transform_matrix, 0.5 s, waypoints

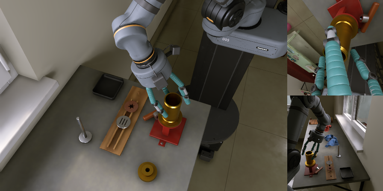R 473 -123 165, -8 44 -89, 19 -87 -45, 79. Base. Camera 929 -48 826, -55 -21 -81, -37 93 1
matrix: 0.978 0.192 -0.082 0.473 0.209 -0.873 0.442 -0.123 0.013 -0.449 -0.893 0.165; gripper: 0.079
base: 0.000 0.000 0.000

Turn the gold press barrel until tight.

matrix: 0.675 0.737 -0.021 0.473 0.738 -0.675 0.025 -0.125 0.004 -0.032 -0.999 0.168
